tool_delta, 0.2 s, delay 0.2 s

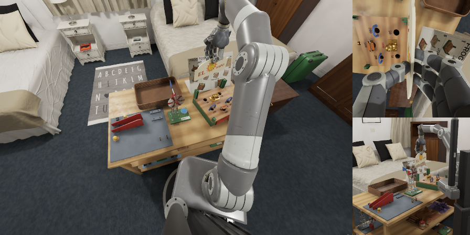R 235 441 710, 1 99 10, -45 -9 89, 0, tips 0 -12 176, 30 11 178, 0 10 178, -30 11 178. Camera 837, 0 85 53, 100 0 0

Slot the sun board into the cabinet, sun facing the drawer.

R459492577499499499500t500529483i500485493m500482492r500485494
